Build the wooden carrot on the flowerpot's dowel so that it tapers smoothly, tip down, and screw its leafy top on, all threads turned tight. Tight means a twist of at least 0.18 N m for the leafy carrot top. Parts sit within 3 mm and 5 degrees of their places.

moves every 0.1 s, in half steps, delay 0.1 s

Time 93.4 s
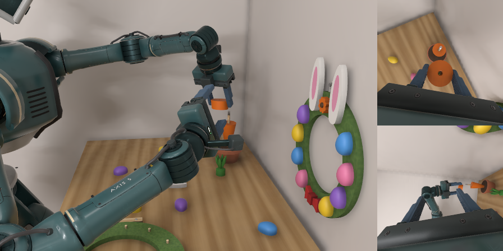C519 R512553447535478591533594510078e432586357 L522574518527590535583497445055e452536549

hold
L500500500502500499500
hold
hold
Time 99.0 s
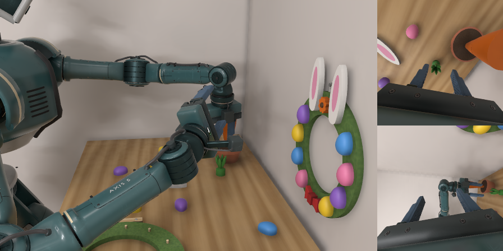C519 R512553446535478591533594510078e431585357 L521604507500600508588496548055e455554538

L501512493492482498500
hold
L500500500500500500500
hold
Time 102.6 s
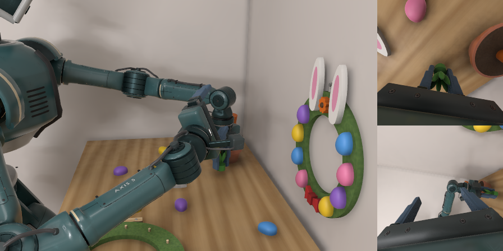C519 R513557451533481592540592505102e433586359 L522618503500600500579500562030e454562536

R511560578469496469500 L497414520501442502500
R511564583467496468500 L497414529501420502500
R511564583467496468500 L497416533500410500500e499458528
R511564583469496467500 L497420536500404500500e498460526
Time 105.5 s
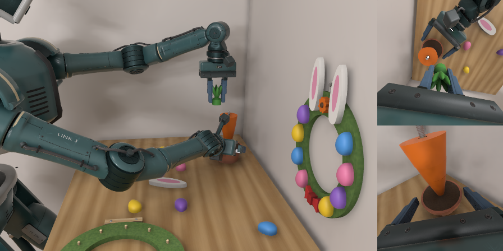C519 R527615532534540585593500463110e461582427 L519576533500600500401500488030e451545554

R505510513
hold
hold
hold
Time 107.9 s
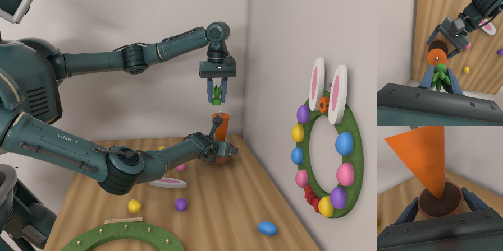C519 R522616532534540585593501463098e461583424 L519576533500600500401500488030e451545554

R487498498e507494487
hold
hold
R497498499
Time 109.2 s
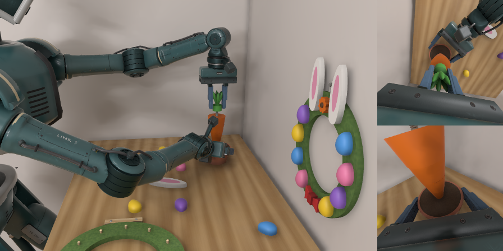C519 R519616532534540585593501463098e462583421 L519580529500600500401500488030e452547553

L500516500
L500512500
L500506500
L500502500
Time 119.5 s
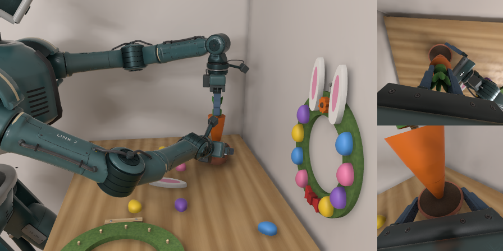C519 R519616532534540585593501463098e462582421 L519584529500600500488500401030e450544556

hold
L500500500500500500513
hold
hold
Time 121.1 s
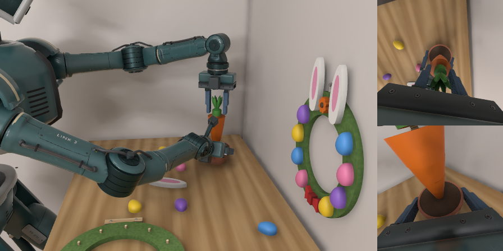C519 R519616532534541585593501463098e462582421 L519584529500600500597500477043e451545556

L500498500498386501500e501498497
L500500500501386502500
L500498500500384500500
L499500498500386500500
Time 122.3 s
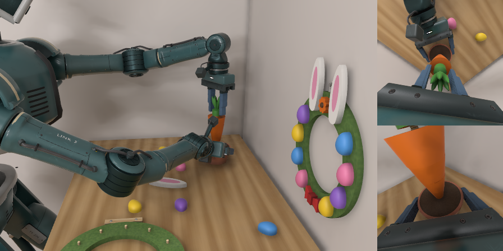C519 R519616532534541585593501463098e462582421 L519584529500600500426500567043e451548554

L499500498500386500500e498502501
L500500500500388500500
L500498500500400500500
L500500500500418500495
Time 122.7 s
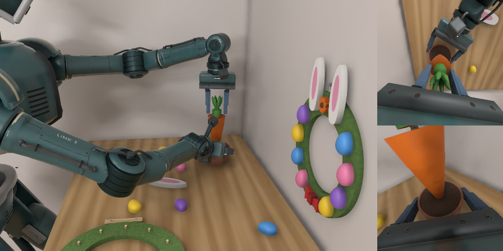C519 R519616532534541585593501463098e462582421 L519584530500600500400500491043e451549554

L500500500500452500500
L500500500500484500495
hold
L499500498500500500495
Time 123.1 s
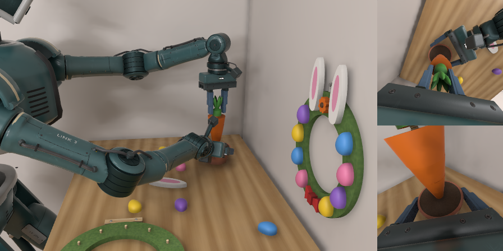C519 R519616532534541585593501463098e462582421 L519584530500600500407500462034e451550553

hold
L500500500500502500495
hold
L500500500500506500500
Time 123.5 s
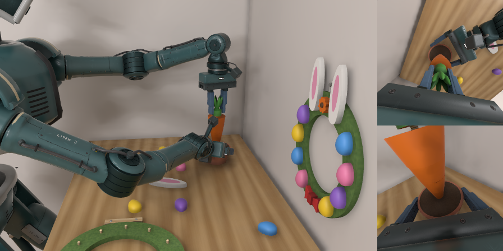C519 R519616532534541585593501463098e462582421 L519584529500600500407500462030e451550553

L500500500500532500500
L500500500500564500500
L500500500500590500500
L498500501500606500500e500490504
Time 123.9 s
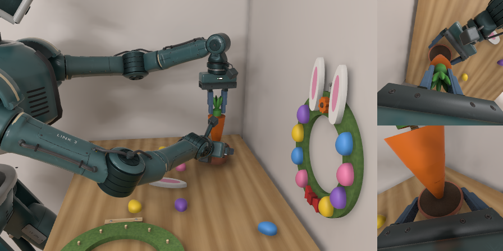C519 R519616532534541585593501463098e462582421 L519584529500600500401500486030e451550553

L498500501500612500500
L498500501500614500500
L500500500500614500500
L500500500500614500500
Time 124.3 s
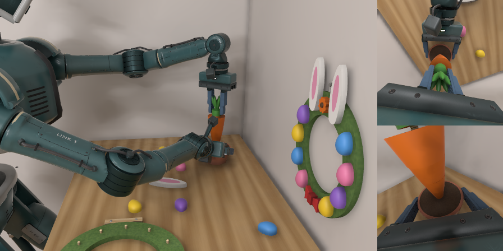C519 R519616532534541585593500463098e462582421 L519584529500600500421500561030e451548554

L498500501500614500500e502488504
L498500501500616500500
L498500501500614500500
L500500500502616499500
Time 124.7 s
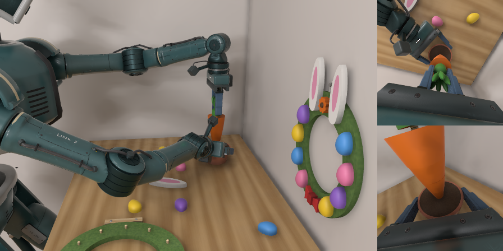C519 R519616532534541585593500463098e462582421 L519584529500600500504500600030e451547555

L500500500502614499500
L500500500500612500500
L498500501500614500500e500492504
L498500501500616500500
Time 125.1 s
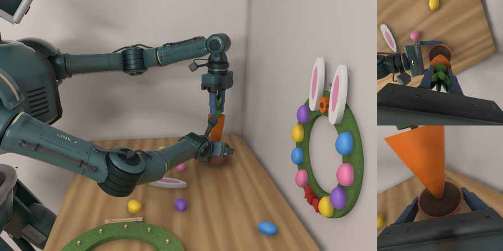C519 R519616532534541585593500463098e462582421 L519584529500600500570500571030e451546555

R500500500500500500500 L498500501500616500500
L500500500500614500500
L500500500500616500500
Re502500499 L500500500500614500500e499492503
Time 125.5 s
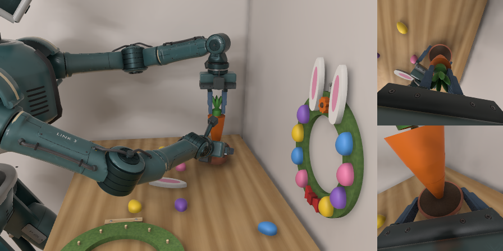C519 R519616532534541585593500463098e462582421 L519584529500600500600500494030e451545555

L500500500500614500500
L500500500500614500500
L500500500500614500500
L500500500500612500500
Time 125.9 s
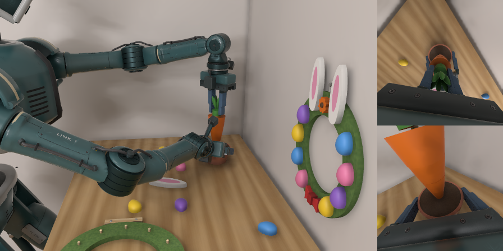C519 R519616532534541585593501463098e462582421 L519584529500600500553500415030e451544556

L500500500500600500500e500492500
L500500500500584500500
L500500500500550500500
hold
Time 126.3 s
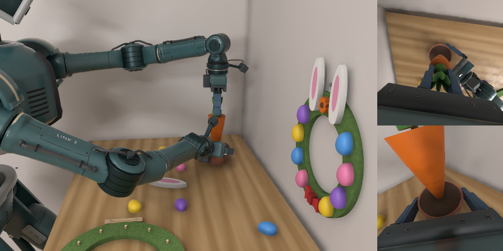C519 R519616532534540585593501463098e462582421 L519584529500600500494500400030e451544556

hold
hold
L500500500500500500513
hold
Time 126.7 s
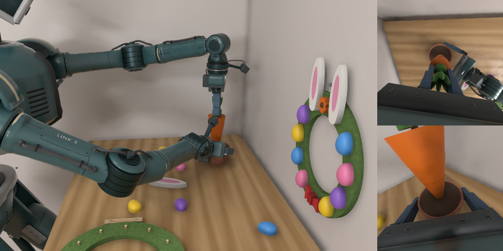C519 R519616532534541585593500463098e462582421 L519584529500600500486500401034e450544556

hold
hold
L500500500500482500500
L500500500500450500500
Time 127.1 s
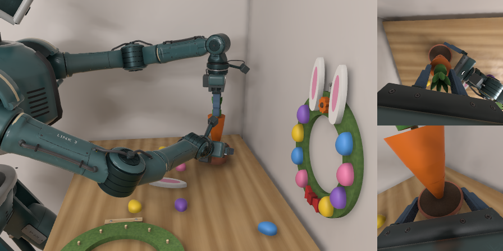C519 R519616532534541585593500463098e462582421 L519584529500600500491500400043e451544556

L500500500500420500500
L498500501500400500500
L498500501500390500500e499498503
L500500500498386501500
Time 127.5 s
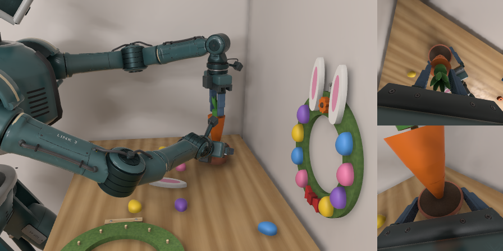C519 R519616532534541585593500463098e462582421 L519584529500600500547500412043e451545556

L500498500498384501500
L500502500501386502500
L500500500501386502500
L500500500500384500500
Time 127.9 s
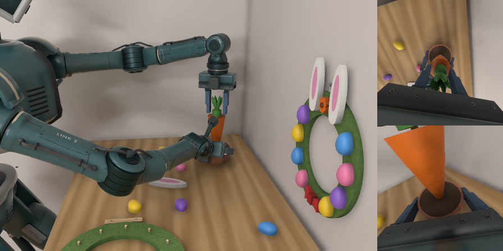C519 R519616532534541585593501463098e462582421 L519584529500600500599500486043e451545555

L500500500500384500500e499502503
L500500500500386500500
L500498500500386500500
L499500498500386500500
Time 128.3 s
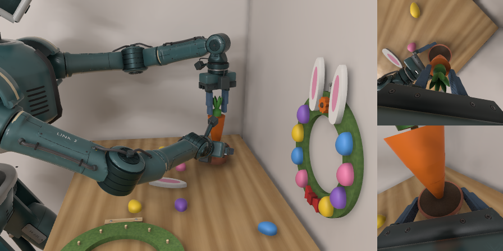C519 R519616532534541585593500463098e462582421 L519584530500600500582500557043e451546555

L500500500500388500500e503500501
L500500500500386500500
L498498501500386500500
L497500499498386501500
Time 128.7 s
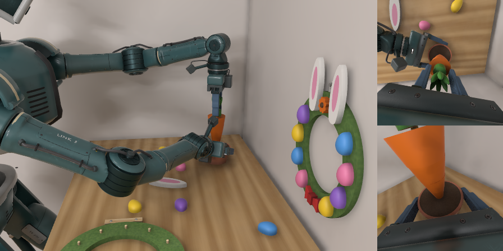C519 R519616532534541585593500463098e462582421 L519584529500600501512499599043e451546555

L500500500498386501500
L500500500500384500500e502500499
L500500500500386500500
L500500500500386500500
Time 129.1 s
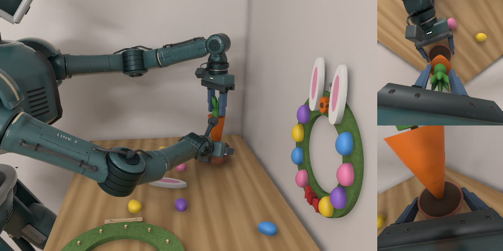C519 R519616532534541585593500463098e462582421 L519584529500600500433500575043e451548555

L500502500500386500500
L500502500500386500500
L500500500500392500500
L500498500500406500500e500498500
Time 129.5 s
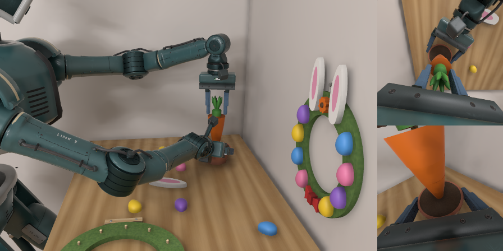C519 R519616532534541585593500463098e462582421 L519585529500600500400500501043e451549554

L500500500500434500495
L498500501500468500500
L500500500500492500495
hold
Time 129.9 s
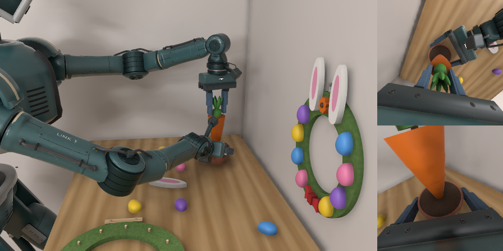C519 R519616532534541585593500463098e462582421 L519584529500600500407500462035e451550554

L500500500500502500495
hold
L500500500500500500495
hold
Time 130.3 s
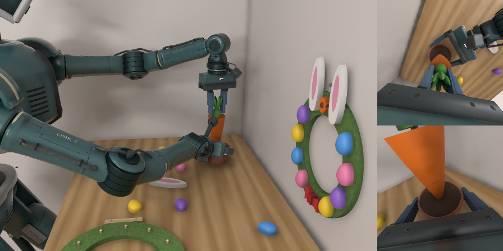C519 R519616532534541585593501463098e462582421 L519584529500600501407500463031e451549554

hold
hold
L500500500500518500500
L500500500500550500500
L500500500500578500500
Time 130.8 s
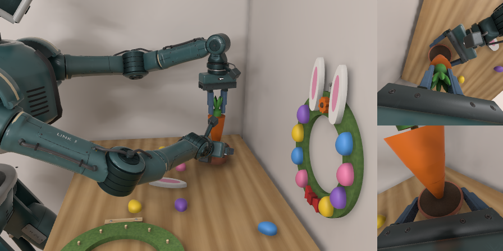C519 R519616532534541585593501463098e462582421 L519584529500600501404500472030e451549554

L500500500500600500500
L500500500500610500500
L500500500500614500500
L498500501500614500500e500492504
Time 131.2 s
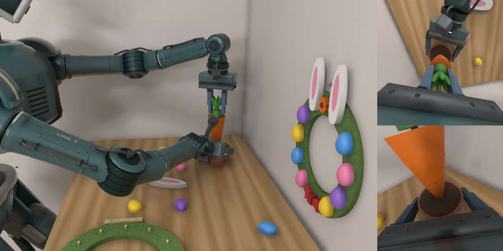C519 R519616532534541585593500463098e462582421 L519584529500600500410500544030e451549554

L498500501500614500500
L500500500500616500500
L500500500501616502500
L500500500500614500500e499490503
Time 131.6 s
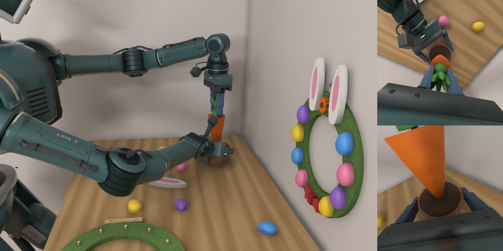C519 R519616532534541585593500463098e462582421 L519584529500600500483500599030e451548555

L498500501500614500500
L498500501500614500500
L500500500502614499500
L500500500500616500500
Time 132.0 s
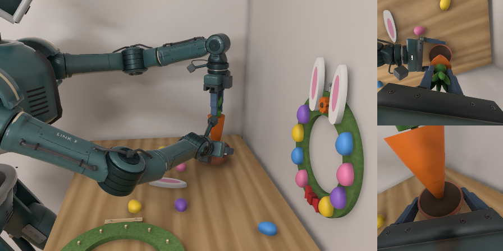C519 R519616532534541585593500463098e462582421 L519584529500600500554500584030e451546555

L501500502500616500500e499494503
L500500500500616500500
L500500500500614500500
L500500500500614500500
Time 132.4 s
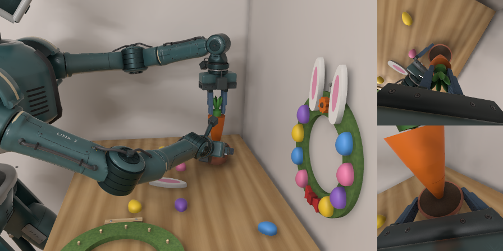C519 R519616532534541585593500463098e462582421 L519585529500600500600500505030e451545555

Re502500499 L500500500500614500500e497492504
L500500500500616500500
L500500500500614500500
L501500502500616500500
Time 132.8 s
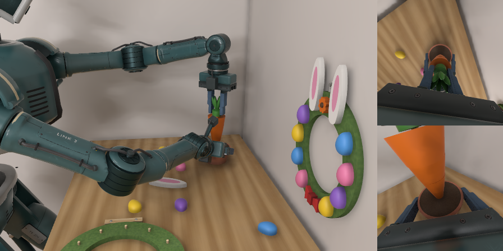C519 R519616532534541585593501463098e462582421 L519585529500600500577500436030e451544555

L498500501500614500500
L500500500500606500500
L500500500500594500500e500492500
L500500500500568500500
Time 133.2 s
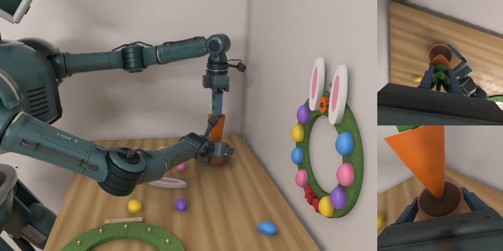C519 R519616532534541585593501463098e462582421 L519585529500600500508500400030e451545556

L500500500500532500500
hold
hold
L500500500500500500513
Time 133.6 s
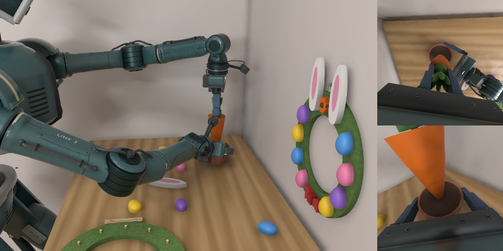C519 R519616532534541585593501463098e462582421 L519585529500600500486500401030e451544556

hold
hold
hold
L500500500500494500500
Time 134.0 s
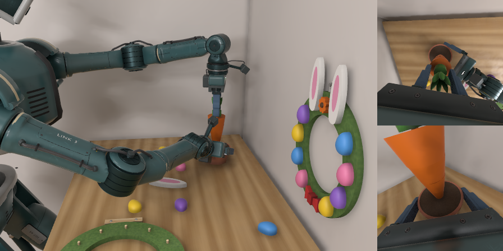C519 R519616532534541585593500463098e462582421 L519585529500600500486500401043e451544556

L500500500500466500500
L500500500500436500500
L500500500500410500500
L498500501500392500500
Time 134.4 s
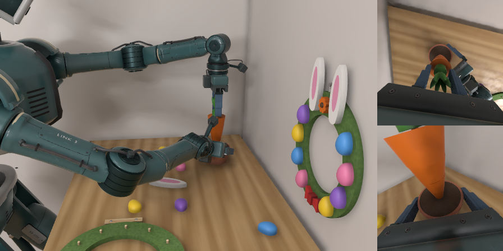C519 R519616532534541585593501463098e462582421 L519585529500600500519500402043e451544556

L498500501500388500500e497496504
L500500500500386500500
L500500500500386500500
L500502500500386500500
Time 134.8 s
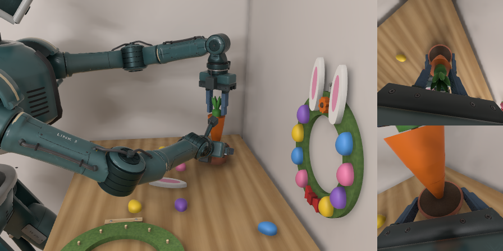C519 R519616532534541585593500463098e462582421 L519585529500600500585500447043e451544556

L500500500500386500500
L500498500500386500500
L500500500498384501500
L500500500500384500500e500502500
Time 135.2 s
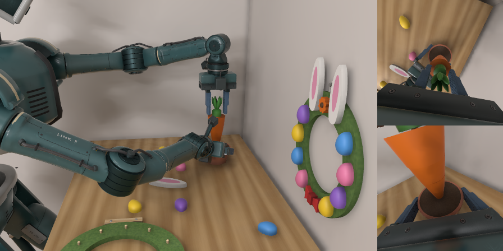C519 R519616532534541585593501463098e462582421 L519585529500600500596500529043e451546555

L499500498500388500500
L499500498500388500500
L500502500498388501500
L500500500500386500500e500502500
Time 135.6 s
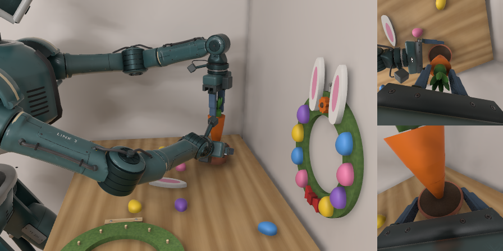C519 R519616532534541585593501463098e462582421 L519585529500600500532500595043e451547555

L500498500500386500500
L500498500500386500500
L500500500500386500500
L500500500500386500500e498502501
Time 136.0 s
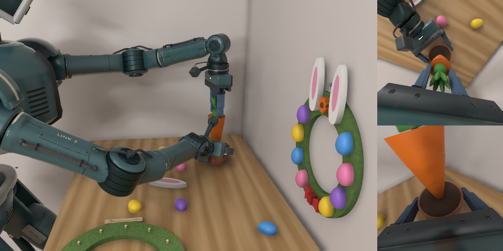C519 R519616532534541585593500463098e462582421 L519585529500600500460500592043e451548555

L498500501498386501500
L498500501500388500500
L500502500500386500500
L500500500500388500500
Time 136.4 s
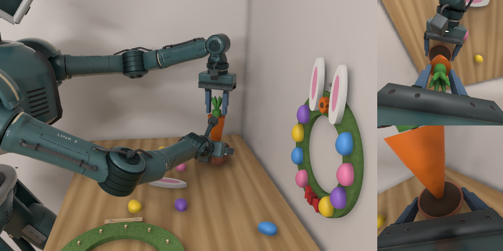C519 R519616532534541585593500463098e462582421 L519585529500600501405500532043e451549554

L500500500500398500500e498500501
L500500500500418500495
L500498500500452500500
L500500500500482500500
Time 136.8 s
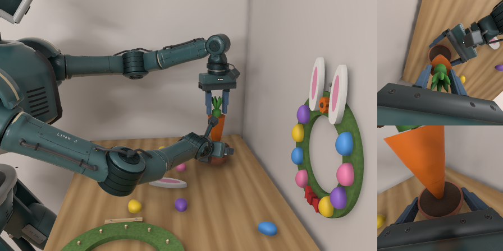C519 R519616532534541585593500463098e462582421 L519585529500600500406500465039e451549554

L500500500500498500495
hold
L500500500500500500495
hold
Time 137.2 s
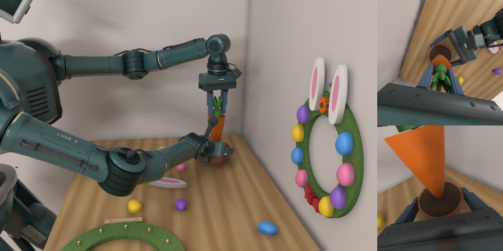C519 R519616532534541585593501463098e462582421 L519585529500600500407500463031e451550554

L500500500500500500495
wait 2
L500500500500506500500
L500500500500532500500
L500500500500564500500
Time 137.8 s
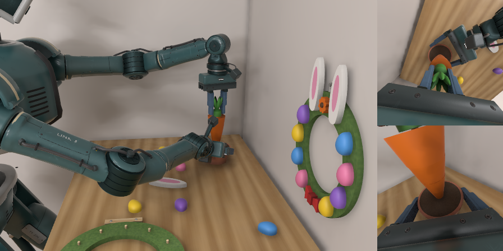C519 R519616532534541585593501463098e462582421 L519585529500600500406500466030e451550554

L500500500500590500500
L500500500500604500500
L500500500500608500500
L500500500500610500500
